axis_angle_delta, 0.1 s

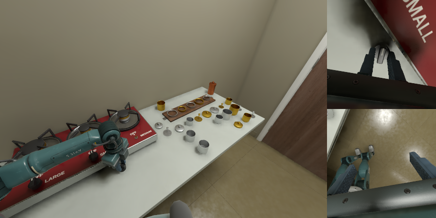R 358 -400 384, 0 0 -100, 0 -100 0, 110. L 400 227 27, 0 0 -100, 99 -17 0, 26. Base. Camera 116 9 568, 79 8 -60, 11 -99 0

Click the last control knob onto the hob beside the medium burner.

right position: 0.0 0.0 0.0
left position: 0.0 0.0 0.1; rotation: -0.63 -0.77 0.01 0.7; gripper: 0.0
base: 0.0 0.0 0.0
